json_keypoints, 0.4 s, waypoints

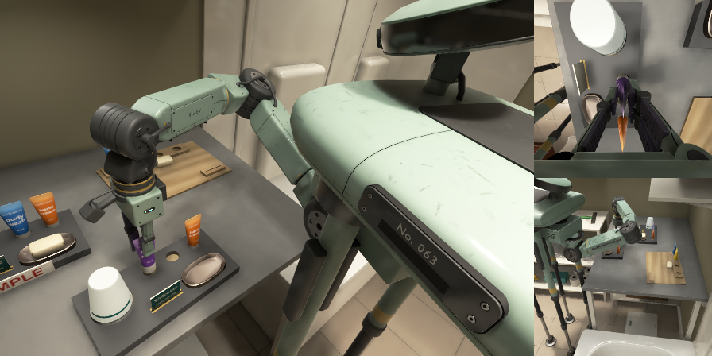R 327 374 942, 0 -1 -100, 93 36 0, 15. Base. Camera -92 371 1408, 70 -41 -58, -40 -90 14
{"arm": {"points": [327.3, 375.1, 1062.3, 310.6, 367.9, 942.3, 343.6, 380.8, 942.2]}, "base": [0.0, 0.0, 0.000]}

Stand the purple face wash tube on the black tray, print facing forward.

{"arm": {"points": [328.5, 374.7, 1046.7, 314.3, 368.5, 926.8, 342.4, 379.5, 926.7]}}
